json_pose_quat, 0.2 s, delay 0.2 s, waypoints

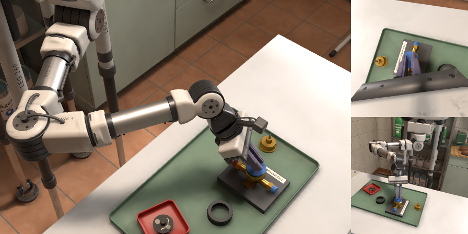R 779 45 87, 52 27 -81, 47 -88 0, 10. Camera 1067 -566 1010, -43 48 -76, 74 67 1
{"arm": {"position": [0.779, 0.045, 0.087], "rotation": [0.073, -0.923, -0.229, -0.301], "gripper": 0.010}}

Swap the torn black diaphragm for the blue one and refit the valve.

{"arm": {"position": [0.779, 0.045, 0.085], "rotation": [0.072, -0.923, -0.223, -0.306], "gripper": 0.006}}
